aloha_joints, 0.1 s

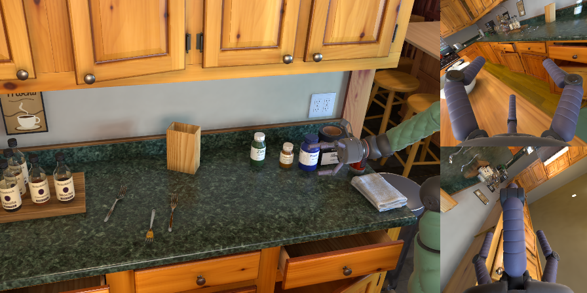R joints 108 -55 46 130 115 73 40, 144 -562 313, 68 -73 -7, 74 68 3, 102. L joints 15 18 22 101 66 78 44, 486 70 235, 6 -100 -7, -99 -7 11, 102. Torso joints 250. Camera 1432 -214 1133, -75 -41 -53, -50 86 4
[0.268, 0.321, 0.378, 1.762, 1.152, 1.369, 0.764, 1.00, 1.887, -0.960, 0.811, 2.276, 2.009, 1.267, 0.694, 1.00, 0.250]

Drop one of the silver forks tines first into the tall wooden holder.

[0.269, 0.323, 0.380, 1.762, 1.151, 1.368, 0.762, 1.00, 1.887, -0.959, 0.813, 2.276, 2.011, 1.268, 0.689, 1.00, 0.250]
